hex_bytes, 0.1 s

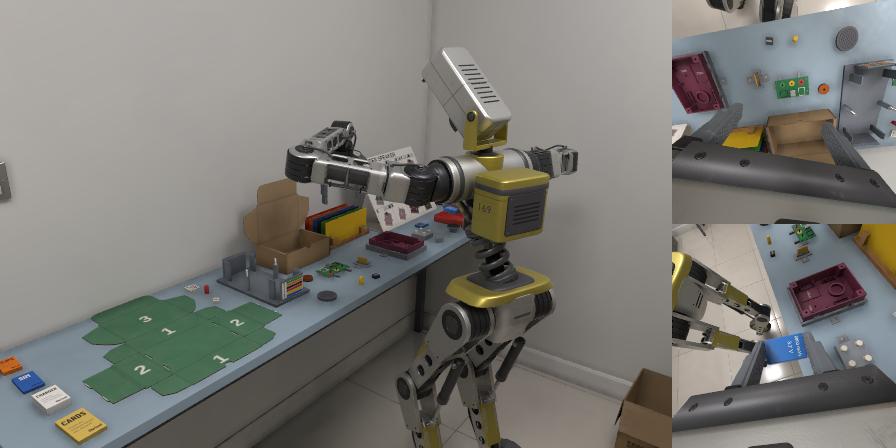R 417 571 1893, -51 71 -48, -68 1 74, 53. L 19 479 1682, 0 100 0, -87 0 -49, 110. Base. Camera 727, 0 32 95, 100 0 0

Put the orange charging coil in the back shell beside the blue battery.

8008008008008008009CE800800800800800800000887805883
